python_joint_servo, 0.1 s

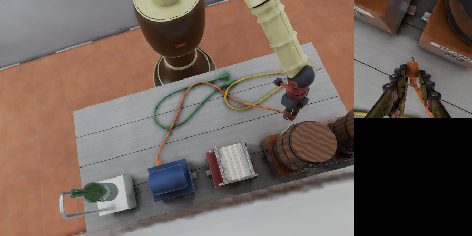R joints -26 46 22 62 0 37 0, 740 348 97, 20 10 -98, 44 -90 0, 21. Torso joints 275. Base. Camera 943 -71 1119, -31 -5 -95, 26 96 -14
arm.servo_j([-0.456, 0.803, 0.391, 1.083, -0.002, 0.638, 0.007])
arm.gripper.move(0.021)
torso.move(0.275)
base.move(0.000, 0.000, 0.000)

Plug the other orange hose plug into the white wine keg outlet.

arm.servo_j([-0.441, 0.761, 0.425, 1.138, -0.091, 0.609, 0.308])
arm.gripper.move(0.000)
